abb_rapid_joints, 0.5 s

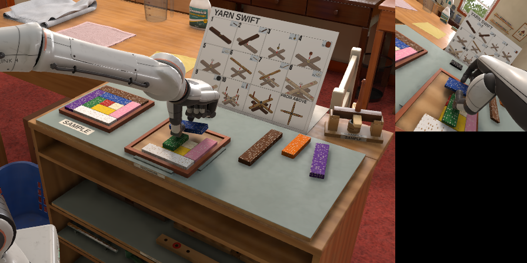R joints -16 -2 116 39 38 -71, 565 282 916, 6 19 -98, 71 68 18, 16, tips 25 40 154, 24 90 158, 9 64 89, -14 61 79, -31 60 72. Torso joints 331. Base. Camera 287 -770 1563, 24 82 -52, 96 -27 1
MoveAbsJ [-16.2,-2.4,116.2,39.4,38.5,-70.9], vmax, fine, tool0;
g_MoveTo 15.5;
Set_thumb [24.8,40.3,154.5];
Set_index [24.4,90.4,157.8];
Set_middle [9.0,64.0,89.4];
Set_ring [-14.5,60.7,79.4];
Set_little [-31.5,59.8,72.4];
Set_torso [331.4];
Set_base [0.0,0.0,0.0];

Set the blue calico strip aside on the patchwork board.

MoveAbsJ [-18.8,14.1,90.5,15.7,44.8,-50.3], vmax, fine, tool0;
g_MoveTo 0.4;
Set_thumb [25.8,49.4,151.5];
Set_index [26.3,82.3,154.2];
Set_middle [9.0,63.2,90.1];
Set_ring [-14.9,60.5,79.5];
Set_little [-30.9,59.8,72.5];
Set_base [0.0,-0.1,0.0];
